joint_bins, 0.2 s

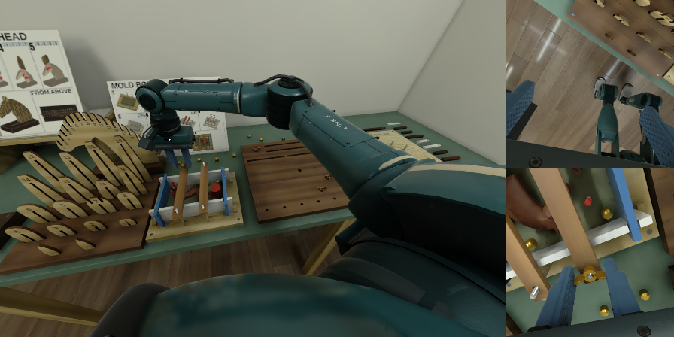R joints 94 14 -94 66 94 -89 -98, 555 -62 85, -1 -1 -100, 49 87 -1, 30. L joints -25 135 37 90 130 -92 25, 438 325 298, 0 0 -100, 0 -100 0, 110. Torso joints 373. Base. Head -31 43. Camera 100 -43 436, 62 -38 -68, -52 -85 0

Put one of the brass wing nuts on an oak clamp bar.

127 128 128 127 127 129 128 1 128 128 128 128 128 128 128 255 128 128 128 128 128 128
